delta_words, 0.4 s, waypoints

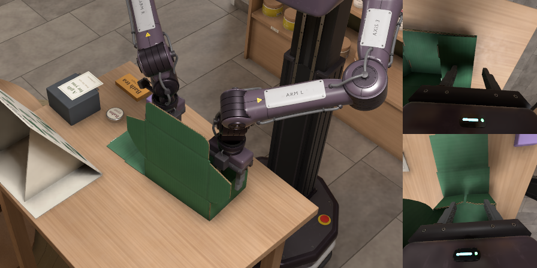R -59 1300 1244, 1 100 1, 65 -1 76, 66. L 107 1282 1086, 0 100 0, 76 0 -65, 60. Base. Camera 1385, 2 72 70, 100 -3 0

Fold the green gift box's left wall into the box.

R right 1 down 11 away 4 tipaway 0 open 1 L left 2 down 14 near 3 tipnear 5 tipleft 4 B500500500
